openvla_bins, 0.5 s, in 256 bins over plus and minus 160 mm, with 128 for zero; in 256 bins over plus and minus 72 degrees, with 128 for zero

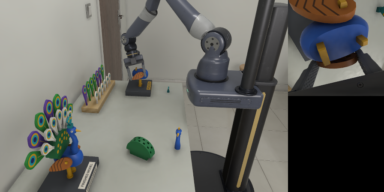R -35 -113 1350, 24 96 16, 97 -23 -9, 76. Base. Camera 1392, 0 -89 -46

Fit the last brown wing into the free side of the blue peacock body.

128 128 128 128 128 128 203 128 128 128
